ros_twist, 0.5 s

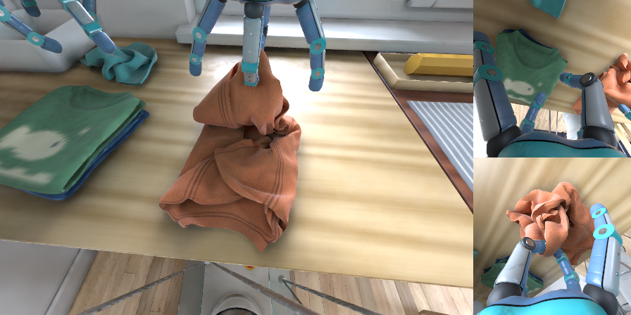R 351 -20 122, 2 0 -100, -98 21 -2, 0, tips 0 -5 120, 75 0 122, 0 6 119, -75 0 122. L 409 221 144, -1 0 -100, 82 -58 -1, 36, tips 0 25 123, 96 0 109, 0 -24 123, -93 0 111. Base. Head 0 56. Camera 148 0 239, 56 0 -83, 0 -100 0

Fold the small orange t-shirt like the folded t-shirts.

right_twist: {linear: {x: 0.119, y: -0.024, z: 0.017}, angular: {x: -0.02, y: -0.06, z: 0.00}}
right_gripper: {position: 0.000}
right_thumb: {thumb_x: 0.000, thumb_y: 0.000, thumb_z: 0.000}
right_index: {index_x: 0.000, index_y: 0.000, index_z: 0.000}
right_middle: {middle_x: 0.000, middle_y: 0.000, middle_z: 0.000}
right_ring: {ring_x: 0.000, ring_y: 0.000, ring_z: 0.000}
left_twist: {linear: {x: 0.000, y: 0.000, z: 0.000}, angular: {x: 0.00, y: 0.00, z: 0.00}}
left_gripper: {position: 0.036}
left_thumb: {thumb_x: 0.000, thumb_y: 0.000, thumb_z: 0.000}
left_index: {index_x: 0.000, index_y: 0.000, index_z: 0.000}
left_middle: {middle_x: 0.000, middle_y: 0.000, middle_z: 0.000}
left_ring: {ring_x: 0.000, ring_y: 0.000, ring_z: 0.000}
cmd_vel: {linear: {x: 0.000, y: 0.000}, angular: {z: 0.000}}
head: {pan: 0.00, tilt: 0.00}
